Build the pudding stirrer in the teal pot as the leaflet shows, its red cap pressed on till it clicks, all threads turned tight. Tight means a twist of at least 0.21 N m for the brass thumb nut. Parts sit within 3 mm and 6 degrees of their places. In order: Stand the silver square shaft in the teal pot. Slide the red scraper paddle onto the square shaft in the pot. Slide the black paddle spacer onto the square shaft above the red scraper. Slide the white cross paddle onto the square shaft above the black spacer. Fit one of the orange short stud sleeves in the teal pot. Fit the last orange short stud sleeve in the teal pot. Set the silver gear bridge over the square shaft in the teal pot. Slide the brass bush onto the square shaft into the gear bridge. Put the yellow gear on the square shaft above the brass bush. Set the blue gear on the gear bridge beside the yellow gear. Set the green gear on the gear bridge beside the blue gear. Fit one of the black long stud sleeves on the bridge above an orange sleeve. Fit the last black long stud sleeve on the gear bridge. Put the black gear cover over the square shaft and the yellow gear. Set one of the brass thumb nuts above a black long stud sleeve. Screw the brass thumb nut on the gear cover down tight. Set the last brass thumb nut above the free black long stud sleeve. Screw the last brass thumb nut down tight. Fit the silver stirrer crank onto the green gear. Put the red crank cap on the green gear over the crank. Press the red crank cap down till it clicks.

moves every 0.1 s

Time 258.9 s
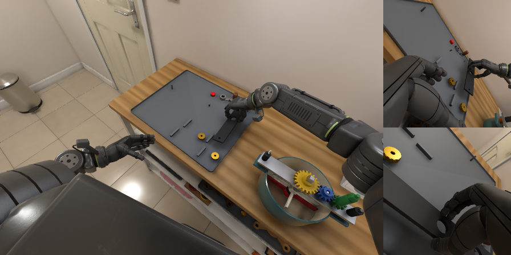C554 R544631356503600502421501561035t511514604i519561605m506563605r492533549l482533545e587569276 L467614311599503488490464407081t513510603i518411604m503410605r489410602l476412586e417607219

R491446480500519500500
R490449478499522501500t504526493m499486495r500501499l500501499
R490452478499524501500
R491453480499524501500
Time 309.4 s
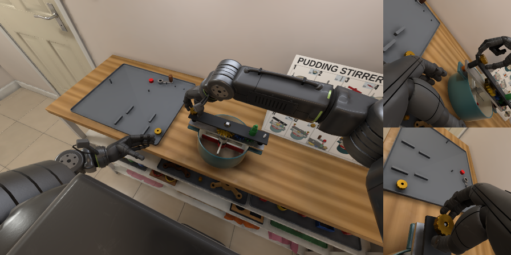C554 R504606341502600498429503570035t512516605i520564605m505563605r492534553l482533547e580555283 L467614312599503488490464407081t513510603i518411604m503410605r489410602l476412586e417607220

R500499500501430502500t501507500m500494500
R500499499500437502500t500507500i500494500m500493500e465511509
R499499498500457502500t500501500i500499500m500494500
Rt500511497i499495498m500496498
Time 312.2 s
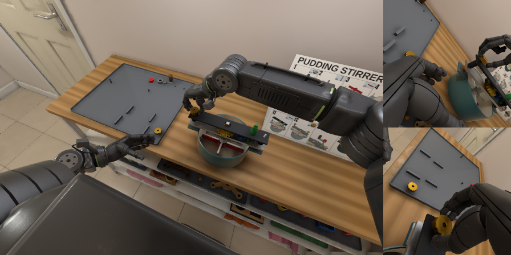C554 R504605342502600499415502552027t512520605i520559605m505561605r492533553l482533547e580555283 L467614312599503488490464407081t513510603i518411604m503410605r489410602l476412586e417607220

R499500499500432502500i500495500m501500500e466516509
R499499498500448502500t500501500i500495500
R499498498500470502500t499511497i499496499m500496499
R500499498500489501500t500523492i499491497m500490497r500500497l500500498
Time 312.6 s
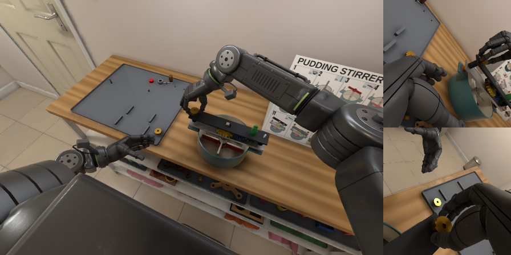C554 R504606342500600499400500499023t514521605i520555605m505558605r491534555l482533550e571560285 L467615312599503488490464407081t513510603i518411604m503410605r489410602l476412586e418607219

R500499498500501500500t501532486i498488495m499486495e501496500
R500499499500523499500e517495496
R500499500500546499500t501530487i498487496m500489496r500500498l501500498
R499498500500562499500r500500498
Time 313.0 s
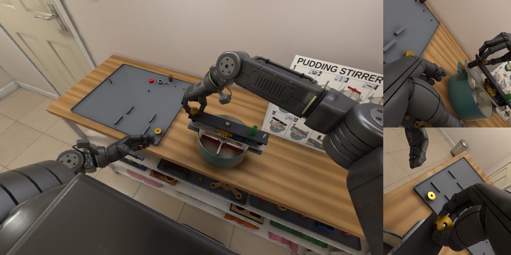C554 R504606342501600499405502530019t514524604i520555605m505556604r491534552l482533547e575559284 L467615312599503488490464407081t513510603i518411604m503410605r489410602l476412586e417607220

R500499499500566500500r500500498l501500498e522474494
R500499499501568501500r500500498l500500498e508485498
R500499500501569501500
R501499500501571501500r500501498l500500498
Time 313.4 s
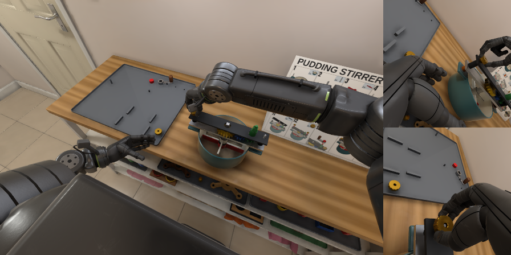C554 R504606342500600498456502590019t512524604i520554605m506557604r492534550l482533545e580553283 L467615312599503488490464407081t513510603i518411604m503410605r489410602l476412586e418607220

R501498500501572500500t503526490i498488496m499489496r500500498
R502498500502556500500t501512497i499495499m500495499r500500499l500501500
R502498500502530500500t500499500i499500500m500500501r500500501l500500501
R502499499501494500500i500501500m500501500e504497499
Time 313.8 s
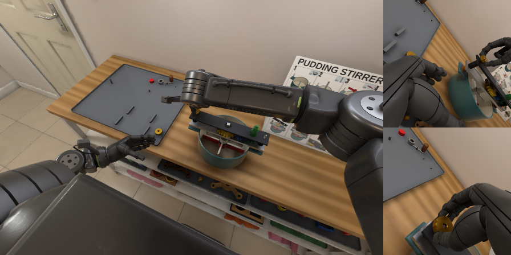C554 R504606342499600500512501599022t512521605i520555605m506557605r492534549l482533545e571554286 L467615312599503488490464407081t513510603i518411604m503410605r489410602l476412586e418607220

R502500499500462500500t500500499i500502500m500502500r500500501
R501500498500440500500t500500499i500503500m500503500
R501499498500430500500t499498500i500504500m500504500
R500498498500429501500t500493500i500507500m500506500r500500502l500500501
